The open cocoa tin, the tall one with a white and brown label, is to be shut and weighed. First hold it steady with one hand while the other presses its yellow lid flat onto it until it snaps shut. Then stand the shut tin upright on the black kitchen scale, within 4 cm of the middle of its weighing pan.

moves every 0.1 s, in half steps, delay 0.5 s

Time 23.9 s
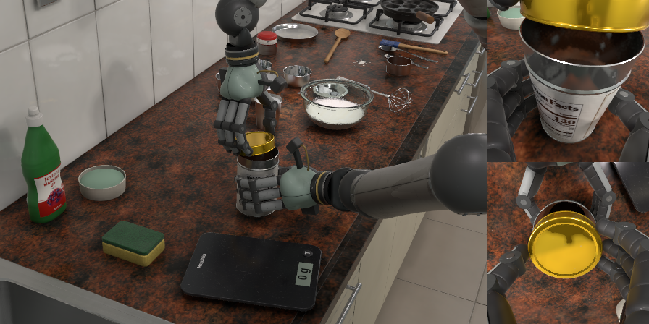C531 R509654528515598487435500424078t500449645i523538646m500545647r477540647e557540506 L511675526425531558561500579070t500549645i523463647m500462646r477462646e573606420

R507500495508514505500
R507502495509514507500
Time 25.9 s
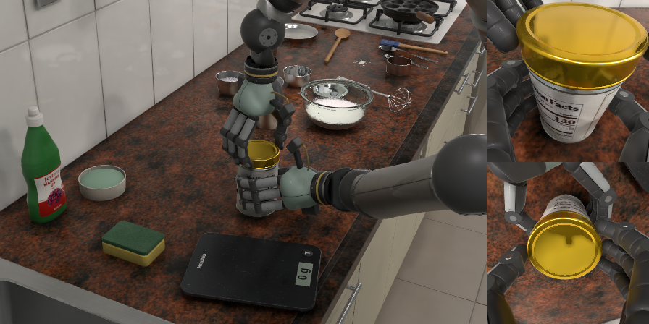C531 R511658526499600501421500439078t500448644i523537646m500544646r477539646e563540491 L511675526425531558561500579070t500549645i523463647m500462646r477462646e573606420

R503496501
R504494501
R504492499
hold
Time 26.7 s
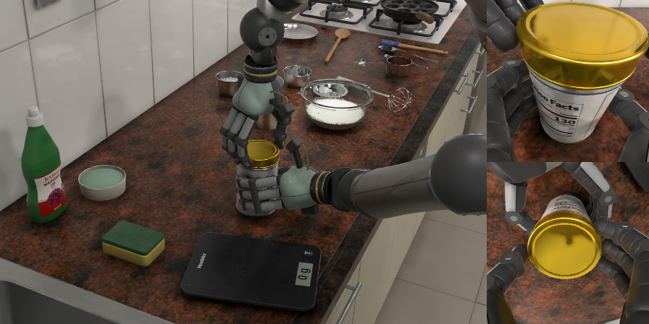C531 R511658526500600500421500439078t500448644i523537646m500544646r477539646e564539491 L511675527425531558561500579070t500549645i523463647m500462646r477462646e573606420

R504498499t500499500i500501500m500501500r500501500
hold
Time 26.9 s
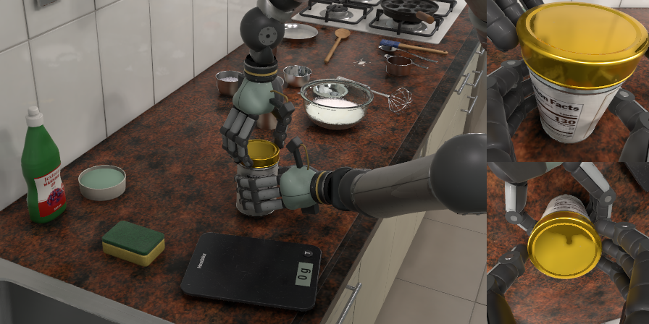C531 R511658526500600500421500439078t500448644i523537646m500544646r477539646e564539491 L511675526425531558561500579070t500549645i523463647m500462646r477462646e573606420

Rt500499500i500501500m500500499r500501500
Rm500501500
R502494499t500496500i500505500m500504500r500505500
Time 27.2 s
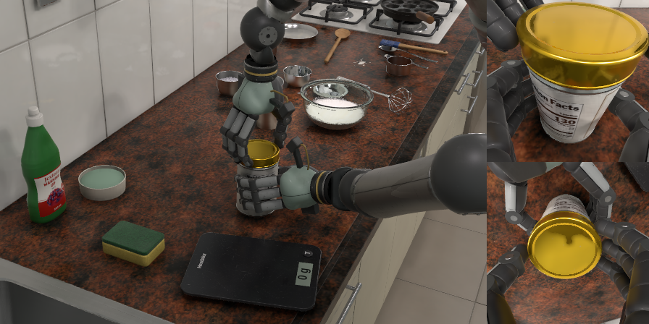C531 R511658526500600500421500439079t500448644i523537646m500544646r477539646e564539491 L511675526425531558561500579070t500549645i523463647m500462646r477462646e573605420

R502490499t500493500i500513500m500509500r500513500
R504480499t500491500i500519500m500510500r500516500
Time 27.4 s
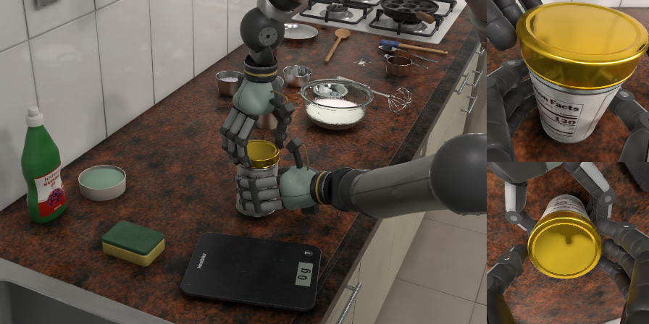C531 R511658526499600500421500439083t500446644i523539646m500546647r477541647e564539491 L511675526425531558561500579070t500549645i523463647m500462646r477462646e573606420

R504468499t500490500i500517500m500511500r500515500 L503496497
R504448499t500491500i500513499m500510500r500512499 L502484493
R503428497i500508500r500507500 L502468487
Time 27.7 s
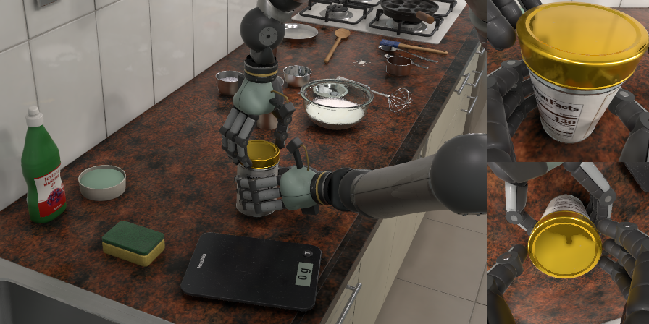C531 R511658526500600500421500439084t500445644i523540646m500547646r477542647e564539491 L511675526425531558561500579070t500549645i523463647m500462646r477462646e573606420

R505412496t500498501r500504500 L502452470500492500500
R504406499t500501500i500502500 L501444451500484500500
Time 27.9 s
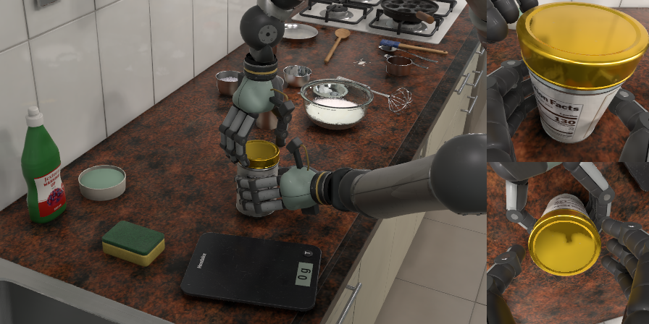C531 R511656526499600500421500439096t500440644i523550647m500554646r477552647e565538491 L511675526425531558561500579070t500549645i523463647m500462646r477462646e573606420

R506414498t500502500 L498452429500478500500
R504424499 L495468408499472498500e502496435
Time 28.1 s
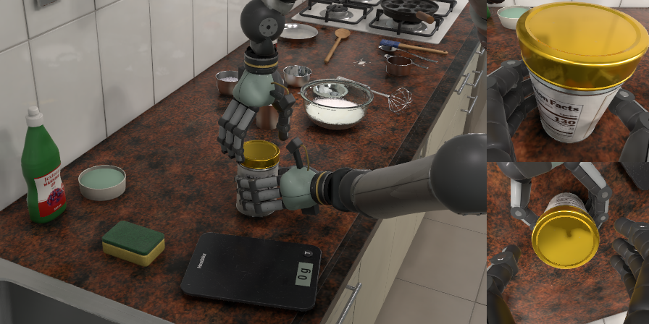C531 R511651526499600500421500439108t500435644i523560647m500560647r477560647e567536491 L511675526425531558561500579070t500549645i523463647m500462646r477462646e573605419

R501442497 L493486398500468500500e505506437
R502460499 L494496394500466500500e504496452
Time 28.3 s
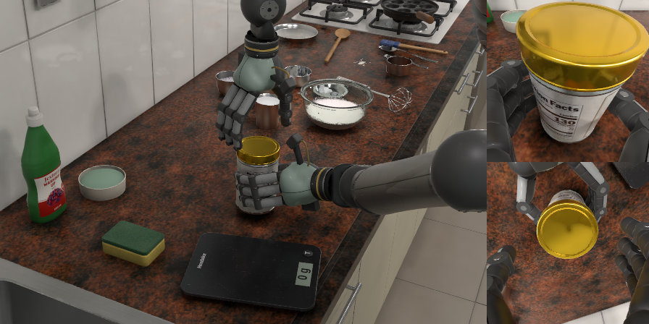C531 R511641526499600500421500439114t500432645i523564647m500563647r477564647e572532491 L511670523423531556559500581070t500549645i523463647m500462646r477462646e573601416

R502480499 L494500394500468500500
L493498398501468502500
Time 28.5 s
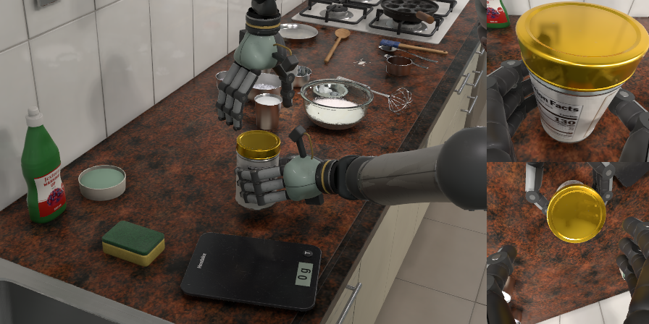C531 R511634526499600501421500439113t500433645i523564647m500564647r477564647e575530492 L511665518420531552555500584070t500549645i523463647m500462646r477462646e572600413

L495504408501470502500
L496506423501476502500
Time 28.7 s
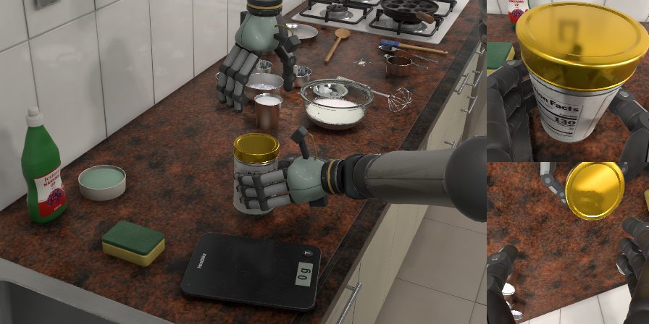C531 R511625526499600501421500439111t500435645i523564647m500564647r477564647e580526493 L509663504414532540542500591070t500549645i523463647m500462646r477462646e573599403

L498506441500486500500
L498506460500494500500
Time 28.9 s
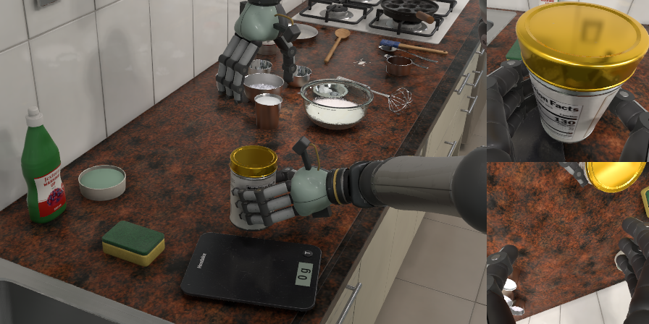C531 R511623526499600501421500439111t500435645i523564647m500564647r477564647e581525494 L508663492410532530531500595070t500549645i523463647m500462646r477462646e574598398

L502502482
R504498501 L502500495
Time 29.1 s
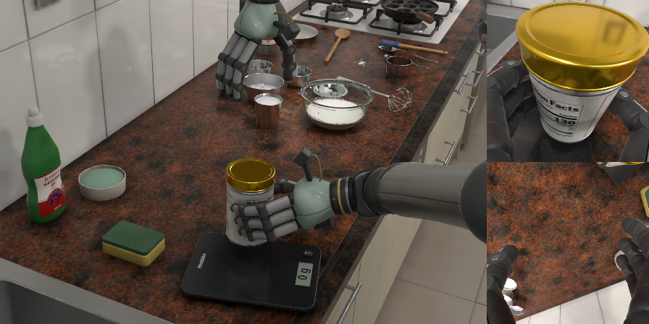C531 R511623526499600500421500439111t500435645i523564647m500564647r477564647e581525494 L507663484407531522523500597070t500549645i523463647m500462646r477462646e574599395

hold
hold
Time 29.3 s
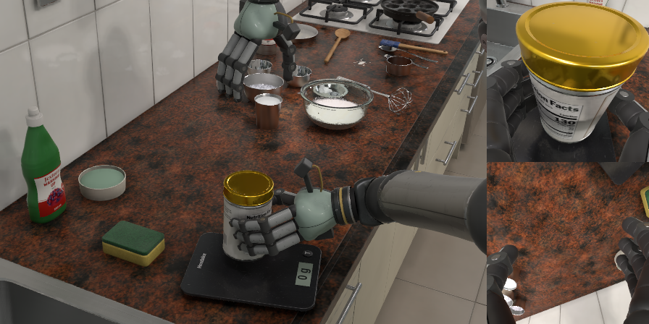C531 R511623526499600500421500439111t500435645i523564647m500564647r477564647e581525494 L507664476406531514515500599070t500549645i523463647m500462646r477462646e575601391

L503506501
L503516503
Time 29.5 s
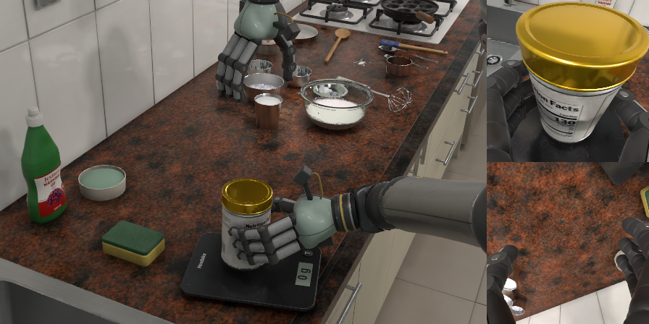C531 R511623526499600500421500439111t500435645i523564647m500564647r477564647e581525494 L506665473406531513514500599070t500549645i523463647m500462646r477462646e576600389

L503520503
L503518503
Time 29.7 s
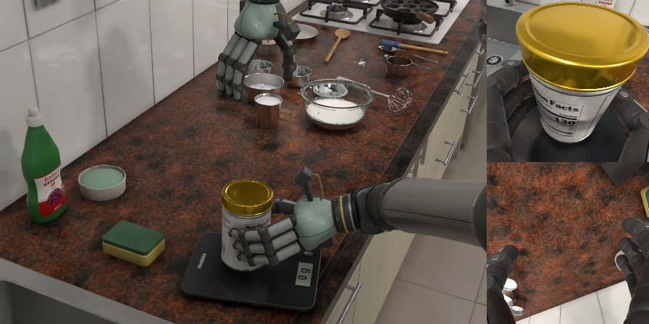C531 R511623526500600500421500439111t500435645i523564647m500564647r477564647e581525494 L506665473406531513514500599070t500549645i523463647m500462646r477462646e576600389

L503516501
L503512501
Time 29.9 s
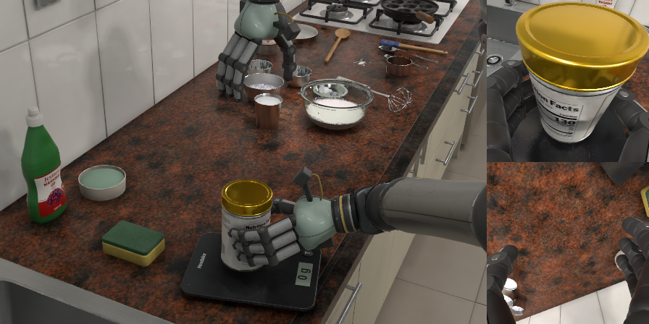C531 R511623526499600500421500439111t500435645i523564647m500564647r477564647e581525494 L506666473406531513514500599070t500549645i523463647m500462646r477462646e576600389

L504504499
L504500499
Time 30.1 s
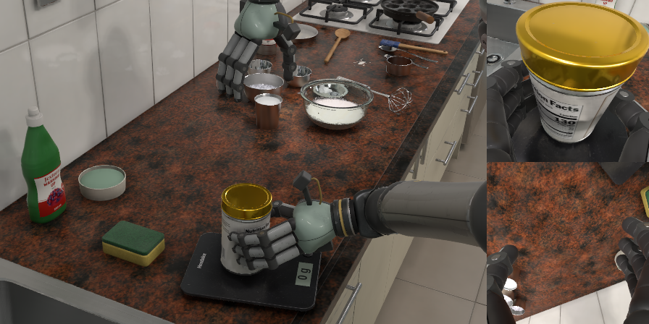C531 R511623526499600500421500439111t500435645i523564647m500564647r477564647e581525494 L506668473406531513514500599070t500549645i523463647m500462646r477462646e575600391

hold
hold
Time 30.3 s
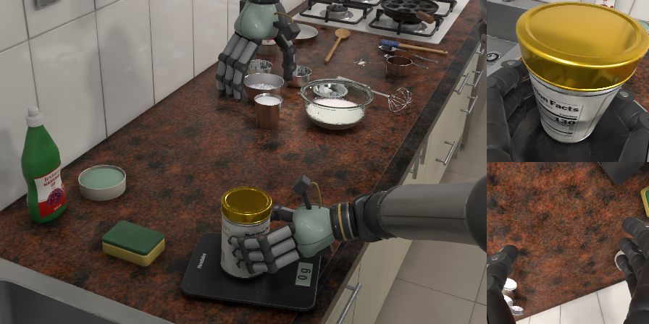C531 R511623526499600500421500439111t500435645i523564647m500564647r477564647e581525494 L506670473406531513514500599070t500549645i523463647m500462646r477462646e575600392

Lt500481499i500510499m500511499r500510499
L504498499t500501500i500501500m500501500r500501500
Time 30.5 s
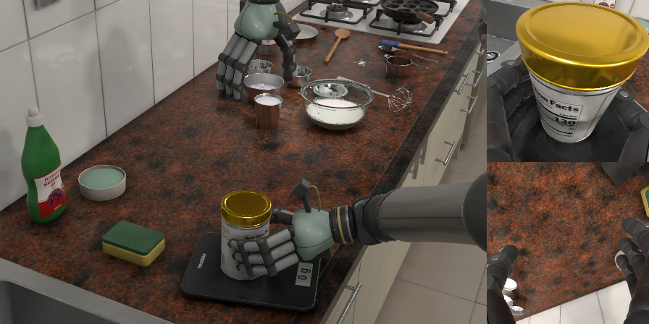C531 R511623526499600500421500439111t500435645i523564647m500564647r477564647e581525494 L506671474406531513514500599070t500549645i523463647m500462646r477462646e575600393

Li500499500m500499500r500499500
hold
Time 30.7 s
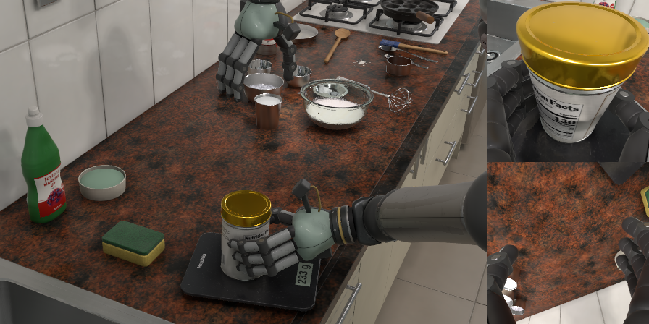C531 R511623526499600500421500439111t500435645i523564647m500564647r477564647e581525494 L506671474406531513514500599070t500549645i523463647m500462646r477462646e575600393

L504496499t500499500i500499500m500499500r500499500
Lt500500501i500499500m500499500r500499500
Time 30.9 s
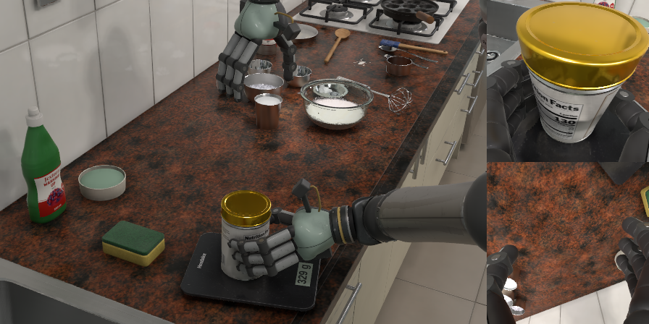C531 R511623526499600500421500439111t500435645i523564647m500564647r477564647e581525494 L506671474406531513514500599070t500549645i523463647m500462646r477462646e575600393

L506496498t500504500i500495500m500495500r500495500
L508496499t500508500i500487500m500488500r500488500
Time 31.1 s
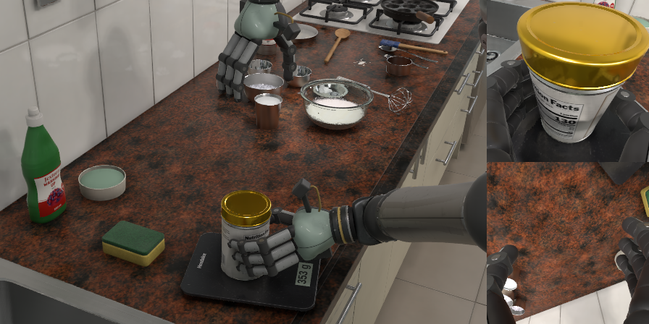C531 R511623526499600500421500439111t500435645i523564647m500564647r477564647e581525494 L506671474406531513514500599073t500552645i523462647m500461647r477461646e575600393

L518496496t500510500i500484500m500486500r500486500
L528494494t500510500i500485500m500486500r500486500
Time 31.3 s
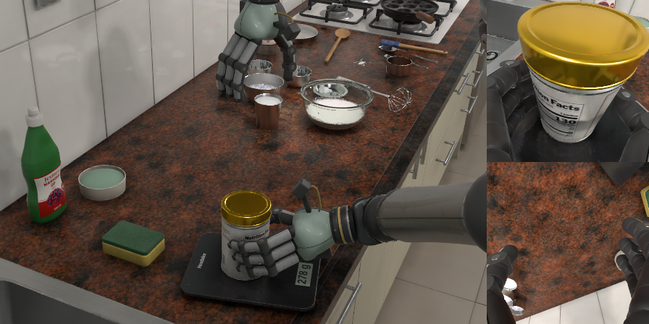C531 R511623526499600500421500439111t500435645i523564647m500564647r477564647e581525494 L506671474406531513514500599074t500552645i523461647m500460646r477460646e575600393

L544490493t500511500i500487499m500488500r500488500
L559486492t500510500i500488499m500488500r500488500
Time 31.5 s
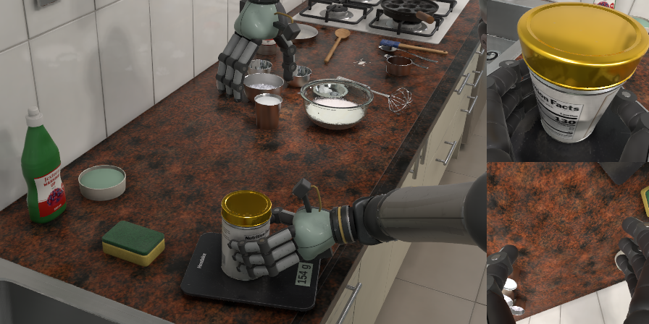C531 R511623526499600500421500439111t500435645i523564647m500564647r477564647e581525494 L506671474406531513514500599075t500552645i523461647m500459646r477460646e575600393

L571476489t500510500i500490500m500489500r500489500
L575468490t500506500i500493500m500493500
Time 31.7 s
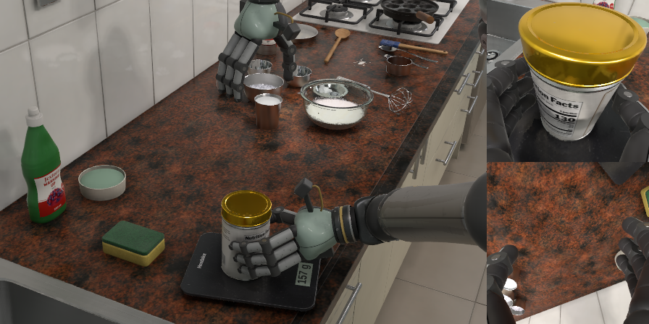C531 R511623526499600500421500439111t500435645i523564647m500564647r477564647e581525494 L508671473406531513514500599090t500558645i523451647m500450647r477450647e575600392

L569466492t500502500
L557468492t500499500
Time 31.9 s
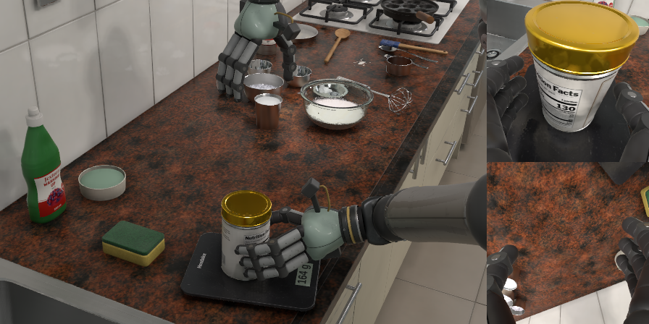C531 R511623526499600500421500439111t500435645i523564647m500564647r477564647e581525494 L511670473406531513514500599100t500562645i523444647m500444647r477444647e575600392

L540474494t500498500
L526484497t500498500
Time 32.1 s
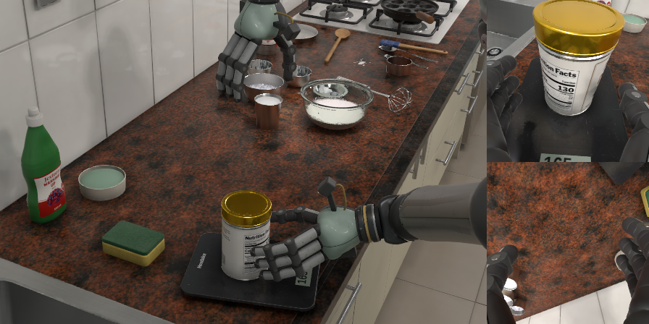C531 R511623526500600500421500439111t500435645i523564647m500564647r477564647e581525494 L518669472406531513514500599114t500568645i523437647m500437647r477437647e575599390

L515490499
hold
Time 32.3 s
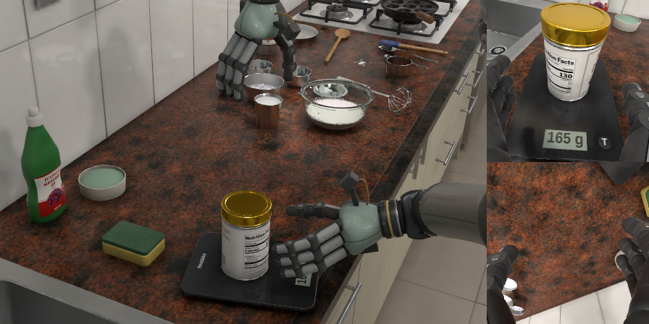C531 R512623526499600500421500439111t500435645i523564647m500564647r477564647e581525494 L527664471406531514514500599123t500572645i523432647m500432647r477432647e577599385

hold
hold
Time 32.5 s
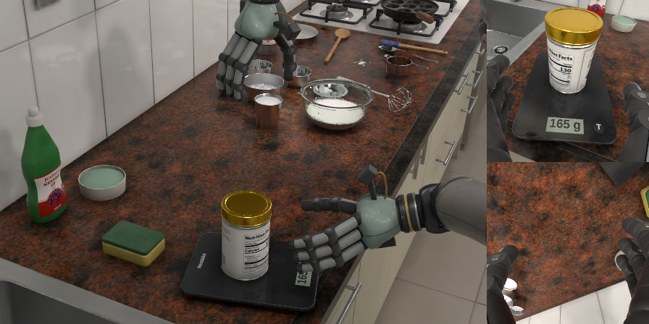C531 R512623526499600500421500439111t500435645i523564647m500564647r477564647e581525494 L531662470406531513514500599121t500571645i523432647m500432647r477432647e577600384

hold
hold
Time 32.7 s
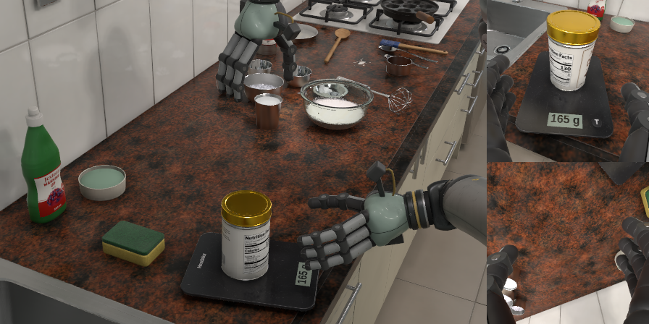C531 R511623526499600500421500439111t500435645i523564647m500564647r477564647e581525494 L533660470406531513514500599120t500570645i523432647m500432647r477432647e578602382

hold
hold
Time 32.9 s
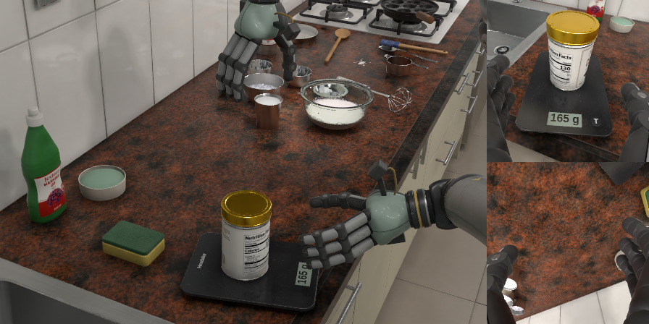C531 R511623526499600500421500439111t500435645i523564647m500564647r477564647e581525494 L534660470406531513514500599120t500569645i523432647m500432647r477432647e578602382

hold
hold
